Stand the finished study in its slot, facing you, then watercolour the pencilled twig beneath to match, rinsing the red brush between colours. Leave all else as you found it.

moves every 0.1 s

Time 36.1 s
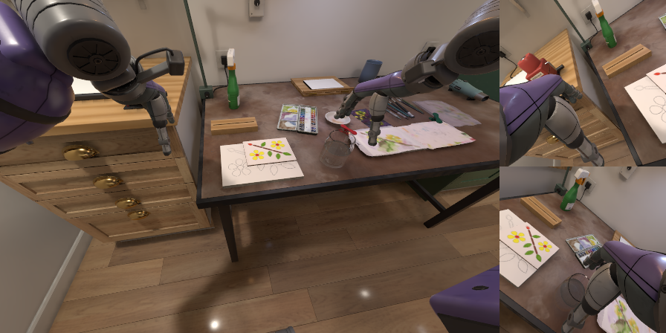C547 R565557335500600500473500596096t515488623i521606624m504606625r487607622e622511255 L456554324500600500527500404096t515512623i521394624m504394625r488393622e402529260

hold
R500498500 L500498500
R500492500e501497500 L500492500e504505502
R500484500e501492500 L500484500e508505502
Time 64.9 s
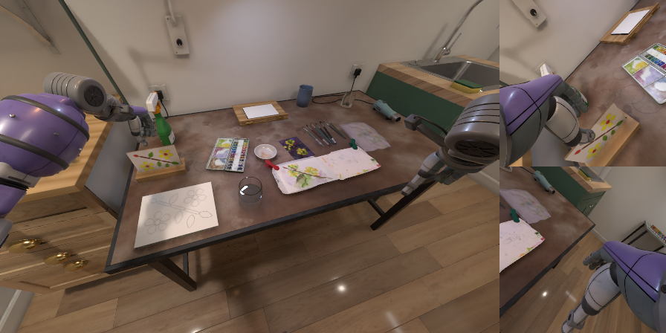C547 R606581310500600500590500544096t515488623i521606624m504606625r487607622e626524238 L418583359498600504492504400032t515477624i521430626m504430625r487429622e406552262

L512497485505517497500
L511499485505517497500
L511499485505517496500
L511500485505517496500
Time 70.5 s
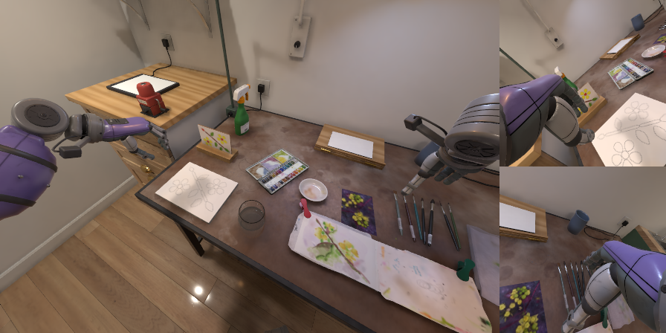C547 R606581310500600500590500544096t515488623i521606624m504606625r487607622e626524238 L433582341521596519431528433032t515477624i521430626m504430625r487429622e398561247

Ri502500500m501500500r500462496
Ri502500500m502500500r502438471
Rr502448450
Rr503475455
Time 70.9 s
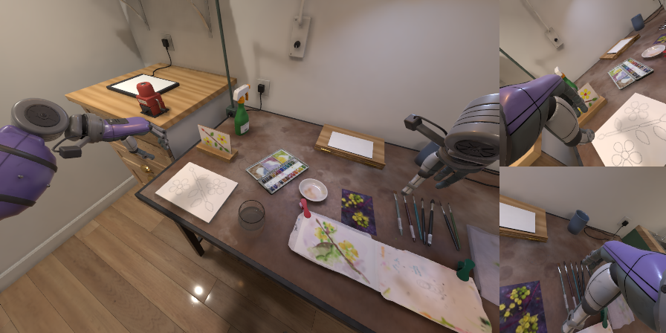C547 R606581310500600500590500544096t515488623i523606624m506606625r489544593e626524238 L433582341521596519431528433032t515477624i521430626m504430625r487429622e398561247

Rr501496475
hold
Rr500501496
R502502499499498500500
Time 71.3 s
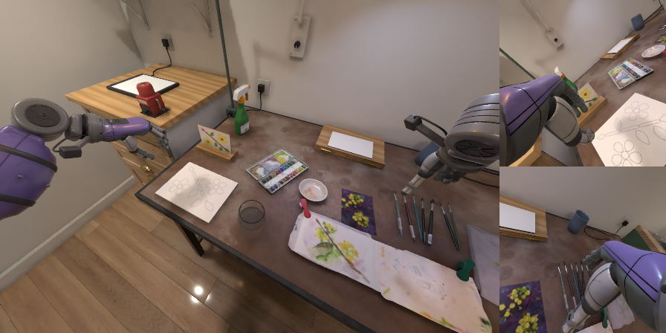C547 R606581310500600500590500544096t515488623i523606624m506606625r490540568e626524238 L433582341521596519431528433032t515477624i521430626m504430625r487429622e398561247

R506507498498494501500
R510512496498490502500
R514516495497487502500
R518519494496483503500
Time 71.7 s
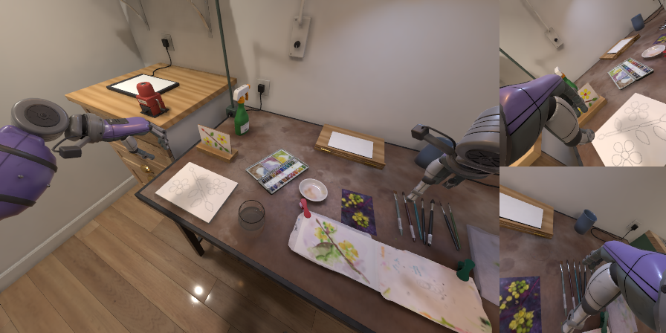C547 R609584309499600497585503553096t515488623i523606624m506606625r490540566e627522232 L433582341521596519431528433032t515477624i521430626m504430625r487429622e398561247

R520522494495481503500
R521523494495481503500
R522523494495481503500
R523527495495480504500e499499492
